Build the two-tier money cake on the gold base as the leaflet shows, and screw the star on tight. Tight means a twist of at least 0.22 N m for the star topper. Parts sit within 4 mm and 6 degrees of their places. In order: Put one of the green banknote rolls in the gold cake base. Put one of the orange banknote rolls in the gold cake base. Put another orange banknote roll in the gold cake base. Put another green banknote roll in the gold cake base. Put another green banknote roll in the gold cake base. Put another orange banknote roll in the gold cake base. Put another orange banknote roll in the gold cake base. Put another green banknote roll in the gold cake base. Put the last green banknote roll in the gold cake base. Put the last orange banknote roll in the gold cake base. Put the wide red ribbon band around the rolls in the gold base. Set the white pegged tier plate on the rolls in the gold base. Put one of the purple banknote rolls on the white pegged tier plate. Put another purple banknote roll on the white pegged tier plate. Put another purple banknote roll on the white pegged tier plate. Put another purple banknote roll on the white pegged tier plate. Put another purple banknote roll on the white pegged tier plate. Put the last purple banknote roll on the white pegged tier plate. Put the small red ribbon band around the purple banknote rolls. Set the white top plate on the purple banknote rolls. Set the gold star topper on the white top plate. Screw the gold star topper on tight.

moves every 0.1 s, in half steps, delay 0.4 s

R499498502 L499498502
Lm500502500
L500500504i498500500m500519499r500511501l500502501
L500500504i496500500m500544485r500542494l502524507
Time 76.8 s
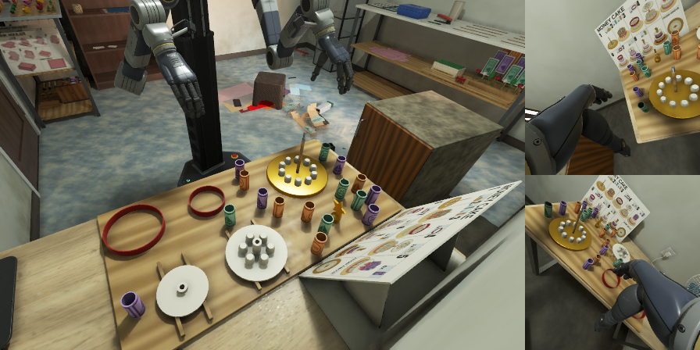C544 R447591417500600500569500427096t515488623i521606624m504606625r487607622l472604602e386596466 L554585448500600500432500573096t515512623i521394624m504394625r487393622l472396602e518588519

Li495500500m501555462r502564467l506554496
Lm502541456r503551448l507561468
Li498500500m502518469r502524456l505539455
Lm501504487r501504479l501511465
Lm500501493l500499483
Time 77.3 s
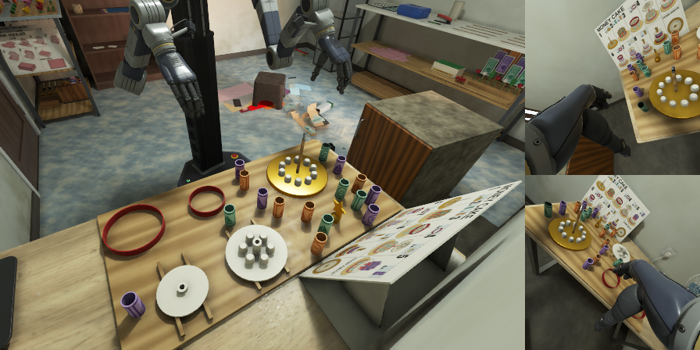C544 R447591417500600500568500427096t515488623i521606624m504606625r487607622l472604602e386596466 L554585448500600500432500573086t515512623i518395624m504427618r487422620l473410608e518588519

Lr500500498
Rm500498500 Lr500499496l501500497
Ri498500500m500481499r500489501l500498501 Lr500499496
Ri496500500m500456485r500458494l502476507 Lr500500498
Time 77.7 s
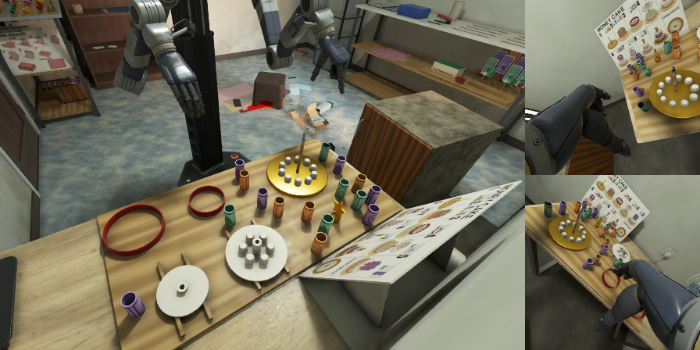C544 R447591417500600500568500427096t515488623i521606624m504606625r487607622l472604602e386596466 L554585448500600500432500573072t515512623i516395624m506456579r490461571l478461564e518588519

Ri495500500m502445462r502437467l506446496 Lr500500499
Rm502458456r503449447l507439468
Ri498500500m502482469r502476456l505461455
Rr501496479l501489465
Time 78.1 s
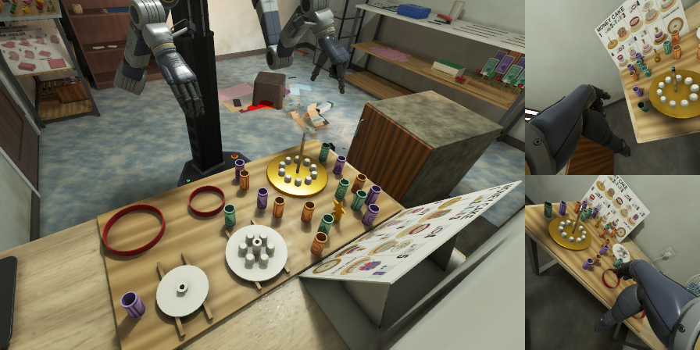C544 R447591417500600500568500427096t515488623i520606624m504594625r487600622l472602603e386596466 L554585448500600500432500573072t515512623i516394624m506457575r490460567l479461560e518588519

Rm500499494l500501483
Rm500500495r500500498
Rr500501496l501500497 B503497498
B510490492
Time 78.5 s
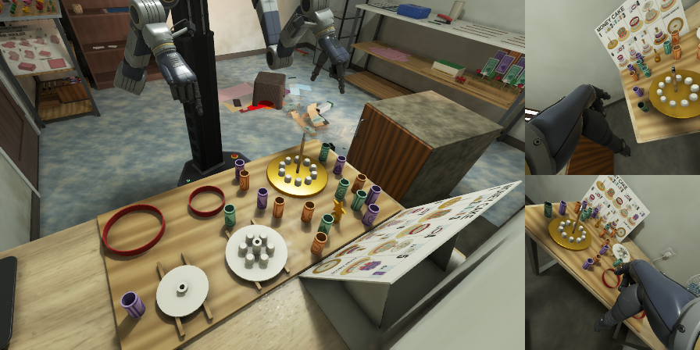C544 R447591417500600500568500427072t515488623i516604624m506544580r490540572l479538570e386596466 L554585448500600500432500573072t515512623i516394624m506457575r490460566l479461560e518588519

R500500500r500500498 B519480485
Rr500500499 B528471478
B535463473
B539458469
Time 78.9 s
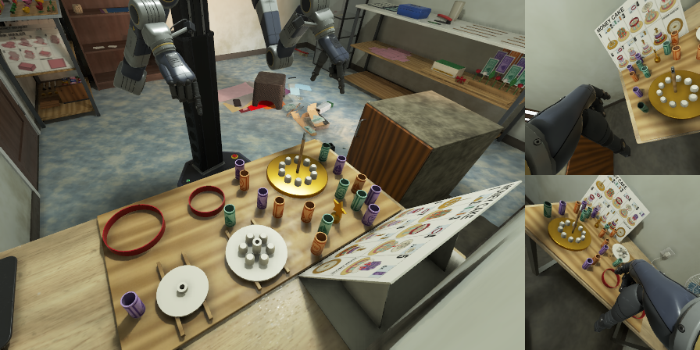C544 R447590417500600500568500427072t515488623i516605624m506544574r490540568l479539560e386596466 L554585447500600500432500573072t515512623i516394624m506457575r490460566l479461560e518588518

B541456467
B541456466
B539459468
B534464473
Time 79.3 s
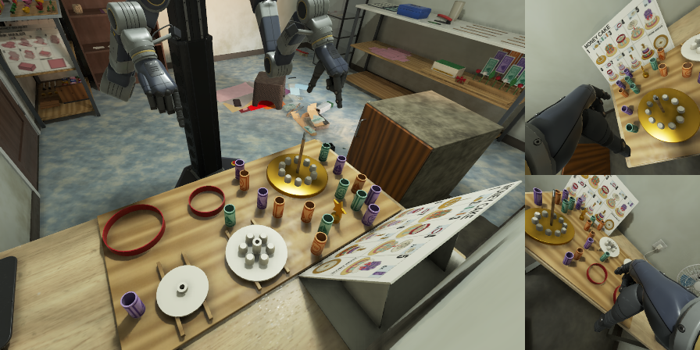C544 R437591397500600500563500422072t515488623i516605624m506544574r490540566l479539560e380596453 L546585420500600500437500578072t515512623i516394624m506457575r490460566l479461560e516588497

B528471478
B519480485
B510490492
hold
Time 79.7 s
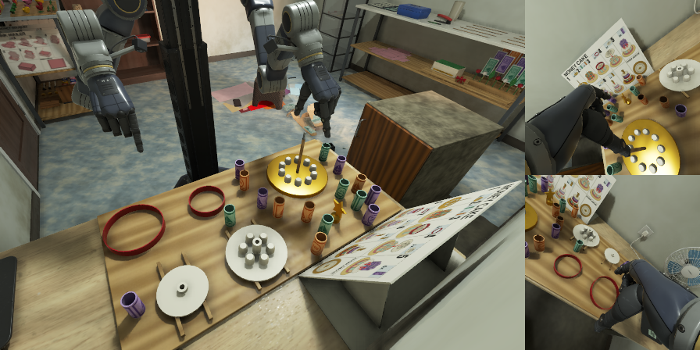C544 R422591375500600500556500417072t515488623i516605624m506544574r490540566l479539560e370596434 L533585388500600500444500583072t515512623i516394624m506457575r490460566l479461560e509588464

hold
hold
hold
hold
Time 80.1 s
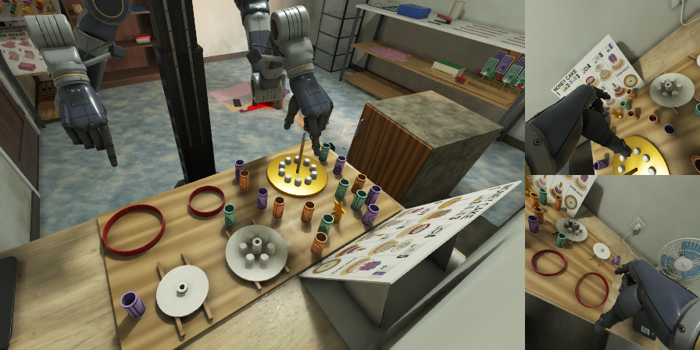C544 R413591363500600501551500414072t515488623i516605624m506544574r490540566l479539560e364596424 L524585371500600501449499586072t515512623i516394624m506457575r490460566l479461560e504589448

hold
hold
hold
hold
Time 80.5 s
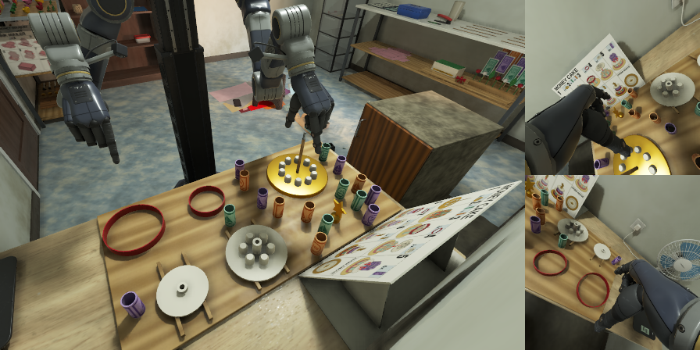C544 R414591364500600500552500414072t515488623i516605624m506544574r490540566l479539560e364596425 L525585372500600500449500586072t515512623i516394624m506457575r490460566l479461560e505588448

hold
E510503
E534511
E563519
